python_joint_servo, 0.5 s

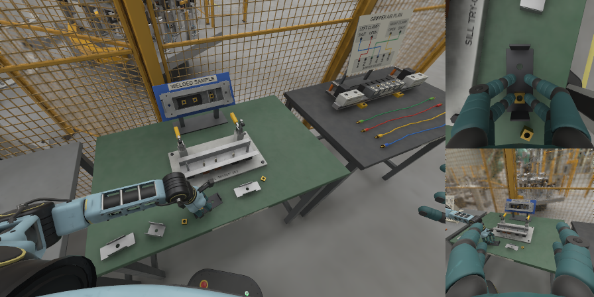R joints -27 27 70 135 -58 85 -129, 318 -332 1251, 66 72 -21, 73 -68 -3, 112, tips 19 -66 131, 19 66 131, -19 66 131, -19 -66 131. L joints 24 49 -64 115 -141 64 -80, 373 124 845, 19 -24 -95, -77 -64 1, 11, tips 19 14 131, 19 -13 131, -19 -15 131, -19 15 131. Torso joints 811. Base. Camera 127 11 1506, 63 10 -77, 15 -99 0
right.servo_j([-0.467, 0.478, 1.216, 2.361, -1.010, 1.487, -2.243])
right.gripper.move(0.112)
right.move_thumb(0.019, -0.066, 0.131)
right.move_index(0.019, 0.066, 0.131)
right.move_middle(-0.019, 0.066, 0.131)
right.move_ring(-0.019, -0.066, 0.131)
left.servo_j([0.413, 0.847, -1.115, 2.001, -2.460, 1.114, -1.388])
left.gripper.move(0.011)
left.move_thumb(0.019, 0.014, 0.131)
left.move_index(0.019, -0.013, 0.131)
left.move_middle(-0.019, -0.015, 0.131)
left.move_ring(-0.019, 0.015, 0.131)
torso.move(0.811)
base.move(0.000, 0.000, 0.000)

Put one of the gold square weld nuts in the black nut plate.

left.servo_j([0.411, 0.845, -1.117, 1.996, -2.463, 1.109, -1.388])
left.gripper.move(0.032)
left.move_thumb(0.019, 0.024, 0.131)
left.move_index(0.019, -0.024, 0.131)
left.move_middle(-0.019, -0.012, 0.127)
left.move_ring(-0.019, 0.012, 0.127)
